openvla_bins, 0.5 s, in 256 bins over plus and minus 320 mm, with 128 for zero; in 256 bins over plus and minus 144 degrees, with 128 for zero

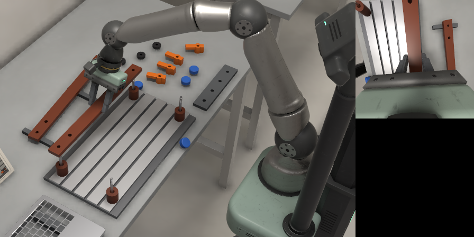R -227 -41 1702, -27 82 50, -86 -44 27, 36. Base. Camera 1349, 5 -68 -73

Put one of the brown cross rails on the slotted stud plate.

128 132 132 128 128 128 62 128 128 128
